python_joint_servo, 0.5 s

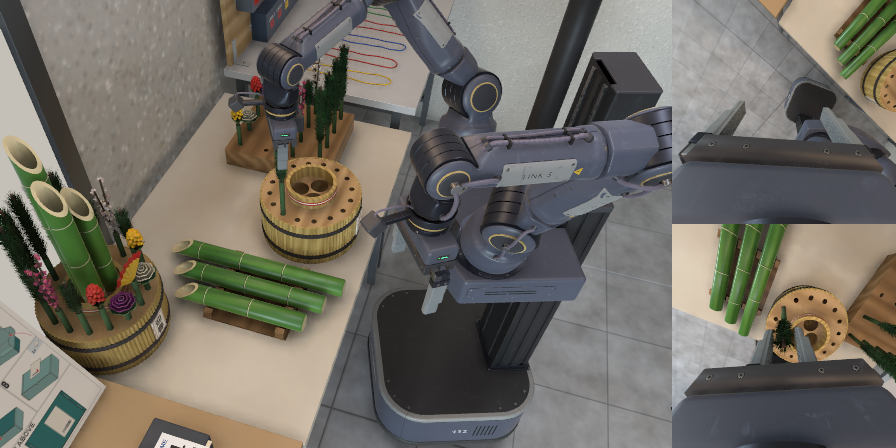R joints -15 43 25 76 -35 77 36, 506 -9 303, 4 1 -100, 17 -98 0, 30. L joints -23 -15 -31 95 -28 92 5, 296 404 432, 3 1 -100, 26 -97 0, 110. Torso joints 526. Base. Camera 465 936 1142, -6 -67 -74, -100 5 3
right.servo_j([-0.254, 0.752, 0.430, 1.327, -0.610, 1.342, 0.633])
right.gripper.move(0.030)
left.servo_j([-0.407, -0.258, -0.546, 1.658, -0.485, 1.614, 0.081])
left.gripper.move(0.110)
torso.move(0.526)
base.move(0.000, 0.000, 0.000)

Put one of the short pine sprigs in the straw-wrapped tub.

right.servo_j([-0.240, 0.779, 0.410, 1.381, -0.627, 1.263, 0.649])
right.gripper.move(0.026)
